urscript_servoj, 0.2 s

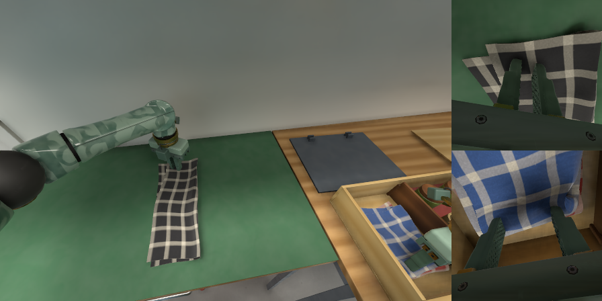R joints 119 127 -120 138 110 -115 55, 197 -464 40, -11 -1 -99, -3 -100 2, 54. L joints 88 15 -90 65 110 -99 52, 592 87 15, 1 0 -100, -50 -87 0, 14. Torso joints 256. Base. Head -10 46. Camera 180 -14 492, 68 -12 -72, -17 -98 0
servoj([2.0771, 2.2111, -2.1010, 2.4109, 1.9247, -2.0101, 0.9520]) # right
rq_move(130) # right
servoj([1.5430, 0.2538, -1.5621, 1.1422, 1.9167, -1.7257, 0.9045]) # left
rq_move(222) # left
set_torso([0.256])
set_base([0.000, 0.000, 0.0000])
set_head([-0.1758, 0.8019])

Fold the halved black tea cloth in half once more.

servoj([2.0668, 2.2080, -2.0807, 2.4148, 1.9416, -2.0155, 0.9579]) # right
servoj([1.5407, 0.2579, -1.5623, 1.1458, 1.9154, -1.7234, 0.9036]) # left
set_base([0.000, 0.000, 0.0003])
